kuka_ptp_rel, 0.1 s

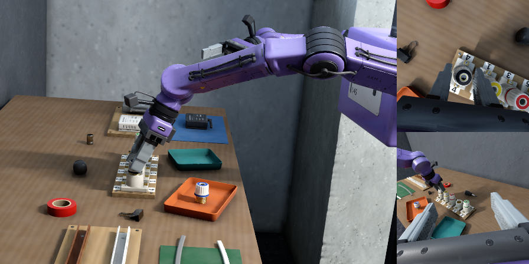R joints 119 108 61 144 63 19 5, 474 -235 1064, 82 54 -16, 56 -82 13, 94. L joints 109 4 39 53 104 55 32, 726 117 880, 43 4 -90, 9 -100 0, 38. Torso joints 692. Camera 864 1572 1412, -18 -94 -29, -98 17 7

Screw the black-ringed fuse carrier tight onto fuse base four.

R: PTP_REL {A1 0.07, A2 -0.05, A3 -0.07, A4 0.01, A5 -0.23, A6 0.03, A7 0.21}
L: PTP_REL {A1 -2.28, A2 -2.98, A3 -1.55, A4 -5.99, A5 -0.05, A6 5.38, A7 3.67}
